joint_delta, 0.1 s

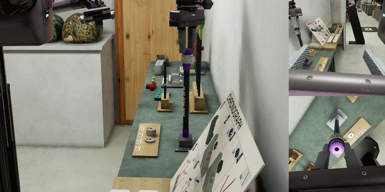R joints 121 21 -132 62 -77 39 -6, 614 -236 331, 0 0 -100, -75 -66 0, 28. L joints -48 54 48 140 -50 52 -138, 297 158 382, 9 -99 -7, -99 -8 -14, 110. Torso joints 780. Base. Camera 478 -1564 583, 0 96 -29, 100 0 -1

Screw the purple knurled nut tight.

R496506509499490491769472 L499499500502500499500500 B500500500
